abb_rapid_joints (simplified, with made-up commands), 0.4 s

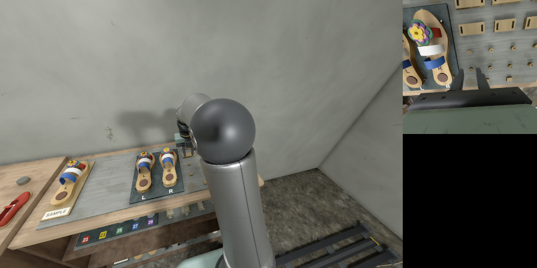R joints -30 17 -25 104 8 60 2, 506 77 134, 0 0 -100, 1 -100 0, 29. Torso joints 464. Base. Camera 17 129 625, 77 -19 -60, -24 -97 0
MoveAbsJ [-30.1,17.3,-24.9,104.0,8.5,60.3,1.6], v10, fine, tool0;
g_MoveTo 28.6;
Set_torso [464.0];
Set_base [0.0,0.0,0.0];

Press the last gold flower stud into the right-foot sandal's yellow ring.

MoveAbsJ [-22.6,11.9,-27.9,112.9,6.6,56.8,-8.8], v300, fine, tool0;
